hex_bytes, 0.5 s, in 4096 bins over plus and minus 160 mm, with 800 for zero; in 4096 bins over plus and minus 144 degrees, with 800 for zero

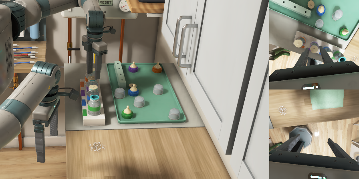R -212 869 1095, 0 100 0, -12 0 -99, 128. L -113 917 1681, 0 100 0, 63 0 -78, 49. Base. Camera 1052, 4 51 86, 100 -8 0

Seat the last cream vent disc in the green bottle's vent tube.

800800800800800800000D118639098068017E49E1800800800
